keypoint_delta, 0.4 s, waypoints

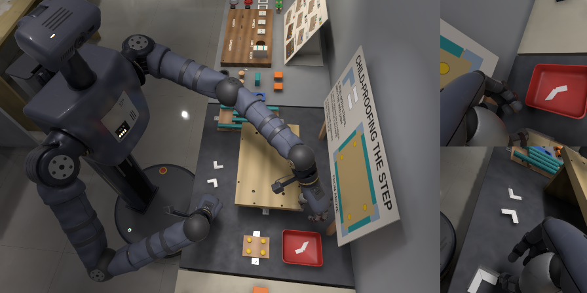R -127 977 343, -15 99 7, 38 0 93, 7, tips 15 31 125, 15 63 125, 6 43 74, -10 40 66, -21 39 60. L 215 890 303, -5 100 5, -62 -7 79, 26, tips 15 -27 124, 23 -67 125, 6 -68 125, -10 -40 66, -21 -39 59. Base. Camera 1035, -6 85 53, 100 7 0

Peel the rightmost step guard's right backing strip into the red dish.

R507505496498499501498499501t500500500i500501500m500500499r500500500l500500500 L499532501488498514508501489t510516502i500500500m500500500r500500500l500500500 B500500500
